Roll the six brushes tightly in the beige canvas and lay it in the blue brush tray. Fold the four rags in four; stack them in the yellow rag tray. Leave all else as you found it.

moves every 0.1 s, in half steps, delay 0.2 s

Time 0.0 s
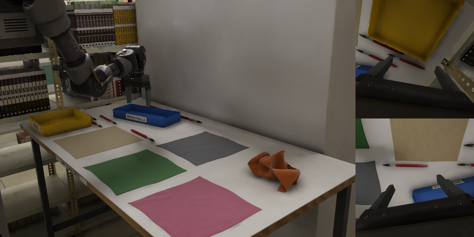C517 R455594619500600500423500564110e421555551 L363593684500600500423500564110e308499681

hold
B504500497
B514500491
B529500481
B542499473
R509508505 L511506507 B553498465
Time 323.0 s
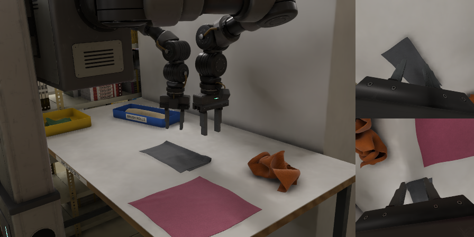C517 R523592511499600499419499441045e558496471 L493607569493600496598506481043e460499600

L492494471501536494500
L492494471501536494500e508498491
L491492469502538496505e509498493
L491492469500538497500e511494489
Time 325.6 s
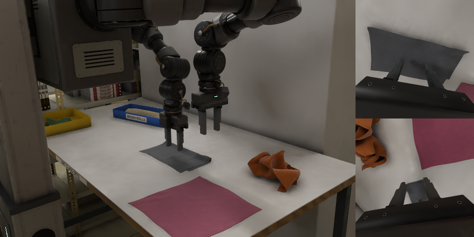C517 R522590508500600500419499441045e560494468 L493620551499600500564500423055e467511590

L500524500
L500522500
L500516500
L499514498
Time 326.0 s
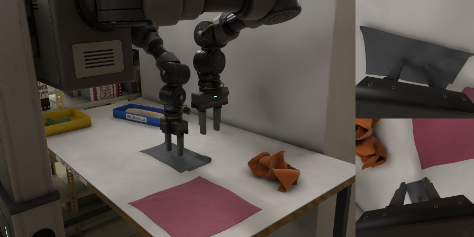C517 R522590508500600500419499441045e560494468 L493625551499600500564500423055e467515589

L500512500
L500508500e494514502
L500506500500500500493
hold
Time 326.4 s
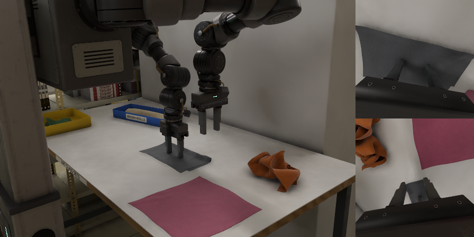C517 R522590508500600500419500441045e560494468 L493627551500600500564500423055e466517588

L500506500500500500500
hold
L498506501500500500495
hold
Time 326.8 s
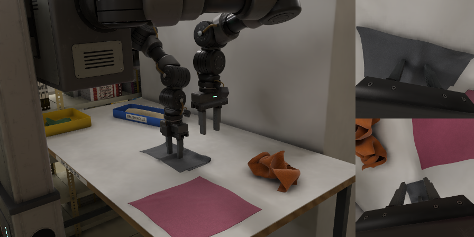C517 R522590508500600500419499441045e560494468 L493627550500600500564500423049e466518589

L498506501500500500494
hold
L500506500500500500494
hold
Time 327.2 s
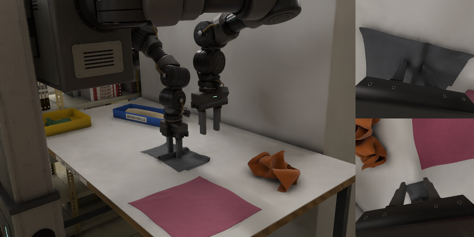C517 R522590508500600500419500441045e560494468 L493627551500600500564500423038e466518589

L500506500500500500495
hold
L498506501500500500494
hold
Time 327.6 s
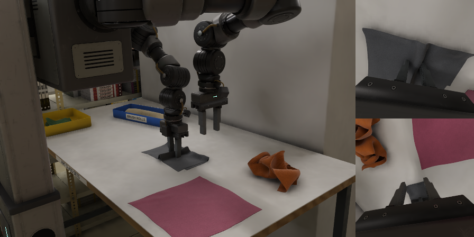C517 R522590507500600500419500441045e560494468 L493627550500600500564500423028e466518589

L498506501500500500494
hold
L498506501500500500493
hold
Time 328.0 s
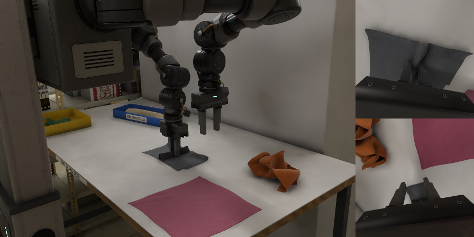C517 R522590507500600500419500441045e560494468 L493627550500600500564500423018e466518589

L498506501501500502494
L498506501501500502494
hold
hold
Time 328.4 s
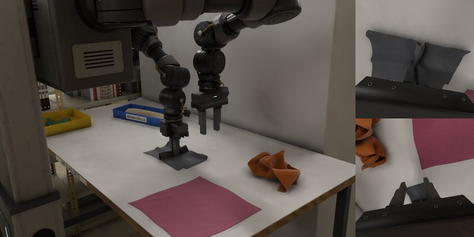C517 R522590507500600500419500441045e560494468 L494627550500600500564500423005e466518589

hold
L497506502500500500490
hold
hold
hold
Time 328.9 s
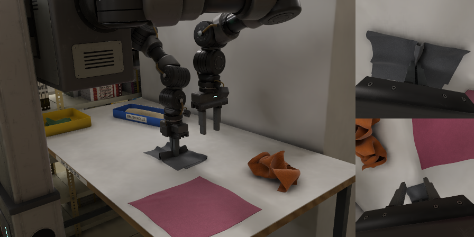C517 R522590507500600500419500441045e560494468 L494627550500600500564500423003e466518588

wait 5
L498500501
L498494501
L498486501
L500478500
L500474500
L499472498
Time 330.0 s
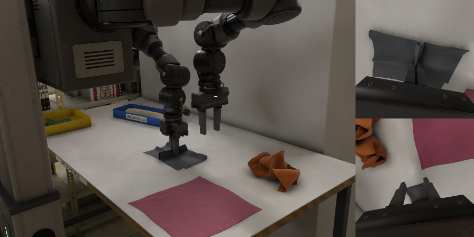C517 R522590508500600500419499441045e560494468 L493625551500600500564500423003e466516589

L500474500
L500476500
L500480500
L500484500
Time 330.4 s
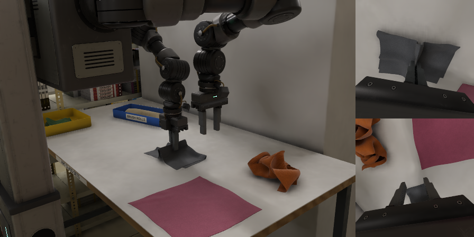C517 R522590508500600500419499441045e560494468 L493620550500600500564500423003e466514590

L500484500
L500480500
L500472500
L500466500
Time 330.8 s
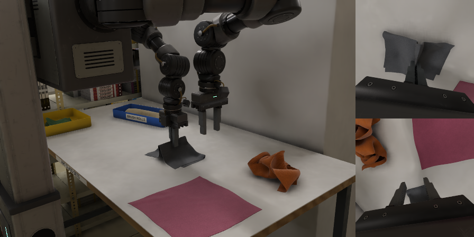C517 R522590508500600500419499441045e560494468 L493617551500600500564500423003e466511591

L498462501
L500462500
L499464498
L498462501e501468504
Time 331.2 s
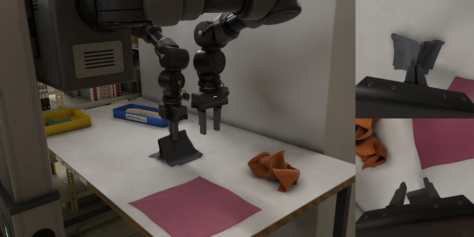C517 R522590508500600500419499441045e560494468 L493610551500600500564500423003e466506592

L496464501e501466504
L496462501
L492464503
L492464506
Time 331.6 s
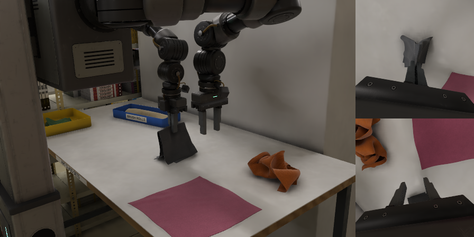C517 R522590508500600500419499441045e560494468 L493603551500600500564500423003e466500593

L486466508
L485468509
L485474507498500501500
L489482506
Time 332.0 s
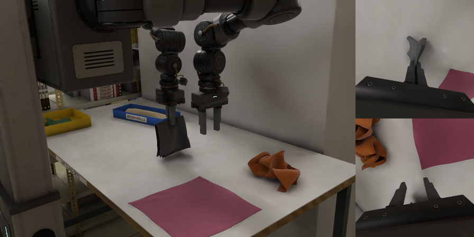C517 R522590508500600500419499441045e560494468 L491596552500600500564500423003e465495596

hold
hold
hold
hold
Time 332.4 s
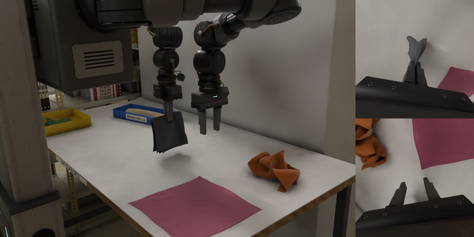C517 R522590508500600500419499441045e560494468 L489593553500600500564500423003e462492598

hold
hold
hold
hold
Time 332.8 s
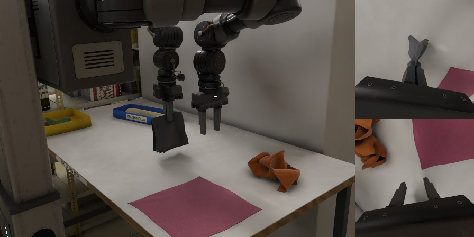C517 R522590508500600500419499441045e560494468 L489593553500600500564500423003e463492598

hold
hold
hold
hold
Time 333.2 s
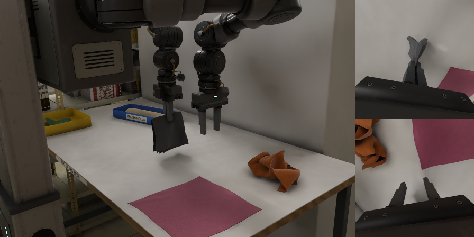C517 R522590508500600500419499441045e560494468 L489593553500600500564500423003e463492598

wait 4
L483496513
L465494530
L446492547
L434492559
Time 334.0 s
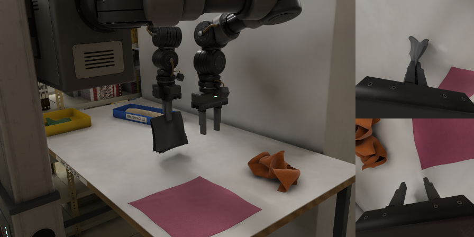C517 R523590507499600500419499441045e560494468 L486592555500600500564500423003e460491600

L428490564e428484554
Re500494503 L426490565e422484553
L428490561e417488549
L429490562500502500500e411488549
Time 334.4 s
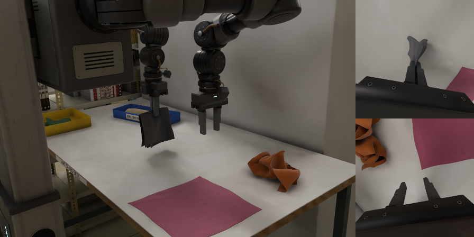C517 R522591508500600500419499441045e560494468 L475591566500600500564500423003e450490609

L427494562
L428490564
L425496563
L429492562e385510531
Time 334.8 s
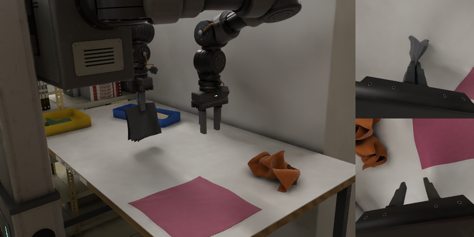C517 R523590508500600500419500441045e559493469 L461589578500600500563500422003e432487618

L428492561
L427492559500502500500
L428490561
L425492560
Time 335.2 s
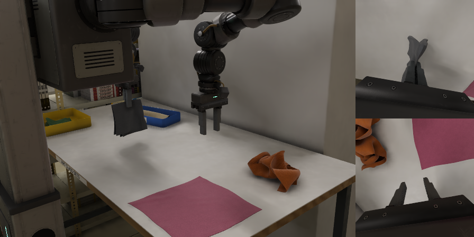C517 R522590508500600500419499441045e560494469 L446588590500600500563500422003e410488625

L423492557
L420492554
L421492551501502502500
L420494550
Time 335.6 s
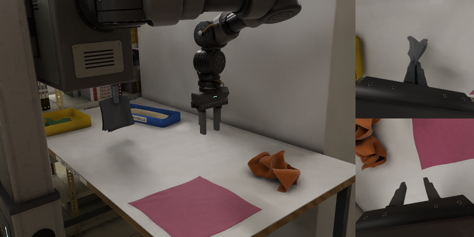C517 R522590508500600500419499441045e560493469 L431586602500600500562499422003e386488626

L420492550
L420492550
L420492550
L420494550500502500500
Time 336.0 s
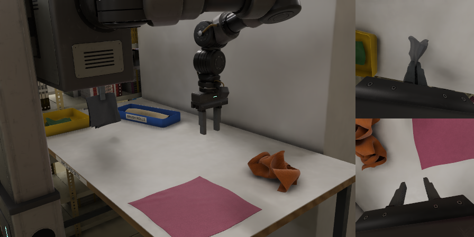C517 R522590508500600500419499441045e560493469 L416585612500600500562500421003e364490621

L421494551
L421494551
L422494553
L427496549
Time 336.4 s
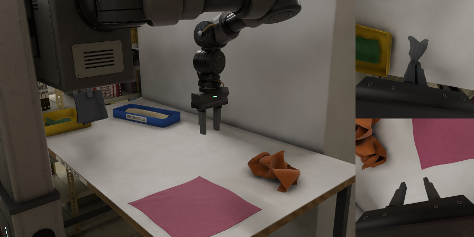C517 R522590508500600500419499441045e560493469 L400584622500600499561499421003e346493613

L451498535
hold
hold
hold
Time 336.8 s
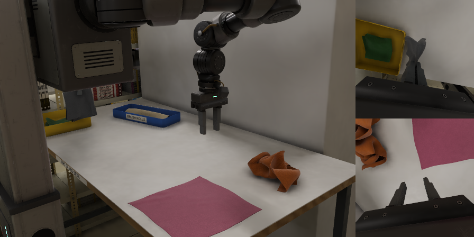C517 R522590508500600500419500441045e560493469 L388583631500600500561499421003e336496606

hold
hold
hold
hold
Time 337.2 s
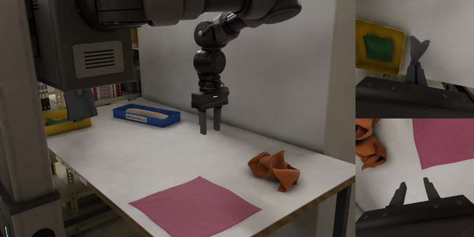C517 R523590508500600500419499441045e560493469 L388583631500600500561500421003e337496606

L472498522500502500500
L442498543e475500481
L422498556e472498476
L420498557e479490486
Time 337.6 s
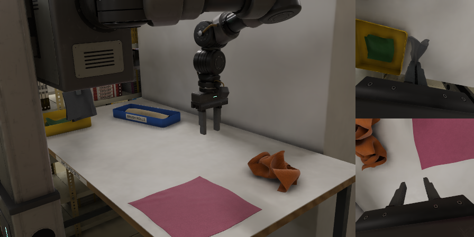C517 R523590508500600500419499441045e559493469 L385583633500600500560500420003e336496606

L421498558500502500500
L425498556
L442498545
L457498533
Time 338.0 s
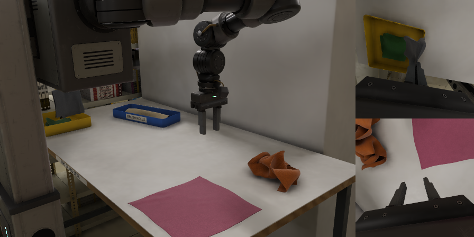C517 R522590508500600500419500441045e560494469 L369583644500600499560499420003e332495602

L468500527
L470500530
L467500536
L462502542
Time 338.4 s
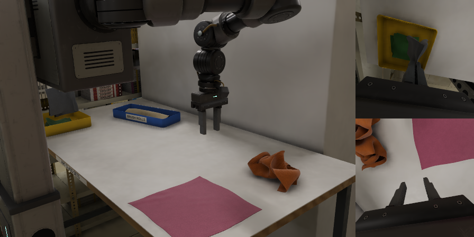C517 R522590508500600500419500441045e560493469 L361583651500600499560499420003e332494602

L458502547
L460502546
L464500538
L474502528
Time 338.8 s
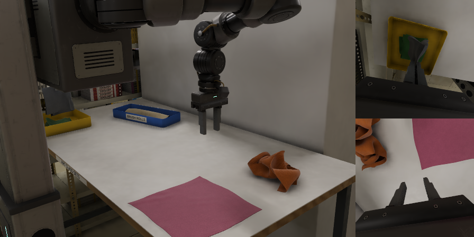C517 R522590508500600500419499441045e560494469 L353583660500600499560499420003e335494605

L483502518
L488504514
L487506515
L485508519
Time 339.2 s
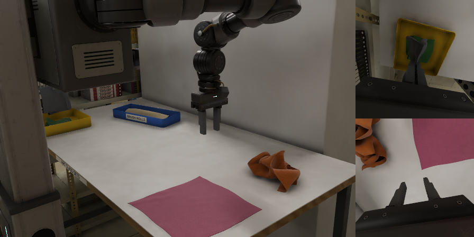C517 R522590508500600500419499441045e560494469 L348583665500600499560499420003e340494609

L483512521503500500500
L485516519
L487520515504500502500
L491522512504500502500
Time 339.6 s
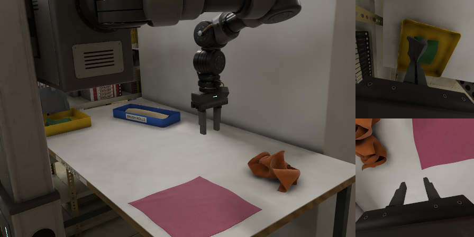C517 R522590508500600500419499441045e560493469 L345586669500600500560500420003e344495611

L493520508504500505500
L496514505
hold
hold
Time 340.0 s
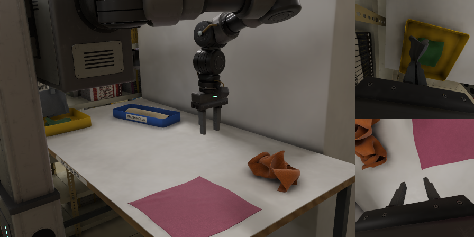C517 R522590508500600500419499441045e560494469 L343590671498600502560503420003e346497613

L499500498
hold
hold
hold
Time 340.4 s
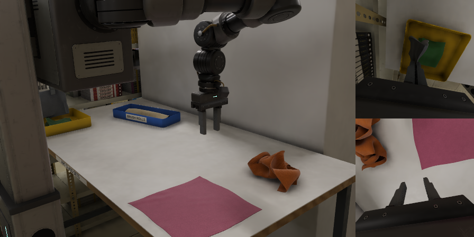C517 R522590508500600500419499441045e560493469 L343590672498600502560503420003e347497613

hold
L500498500
L500502500
L502514499
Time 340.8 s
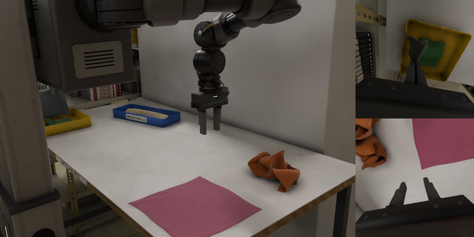C517 R522590508500600500419499441045e560494469 L343590672498600502560503420003e347497613

L502528496
L507532492503502500500
L510530487504500502500
L514524482507500502500
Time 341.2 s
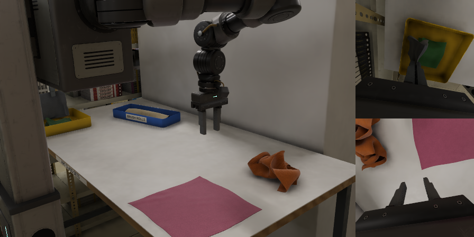C517 R522590508500600500419499441045e560494469 L343594671497600502560503420003e347498613

L516522475509500505500
L521522471511500507500
L524524466512500509500
L526526465513500510500
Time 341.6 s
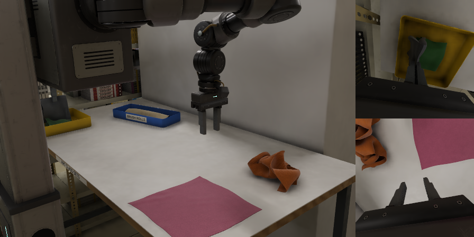C517 R522590508500600500419499441045e560493469 L346599667495600507559509420003e343497611

L526530465516500511500
L527532466517500512500
L524534466517500512500
L524534466517502512500
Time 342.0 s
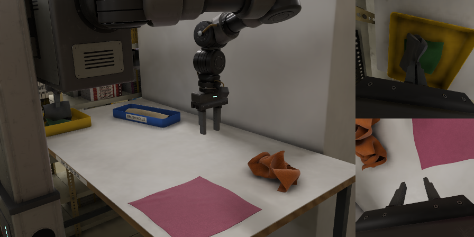C517 R522590508500600500419499441045e560494469 L351605661488598517558521421003e339496608

L523534467514500512500
L524534469514500512500
L522534473516500511500
L519532475516500511500
